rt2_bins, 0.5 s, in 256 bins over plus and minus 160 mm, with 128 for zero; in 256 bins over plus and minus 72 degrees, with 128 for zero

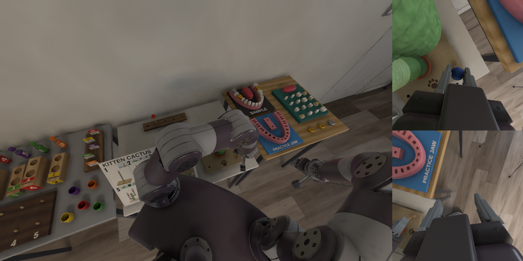R 410 -327 218, 40 -15 -90, -34 -94 1, 78. L 444 -56 106, 40 2 -92, 6 -100 1, 31. Base. Head 25 57. Camera 6 28 886, 50 23 -84, 42 -91 0

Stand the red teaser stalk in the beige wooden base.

0 128 128 128 128 128 128 42 128 128 128 128 128 128 115 128 128 128 128 128
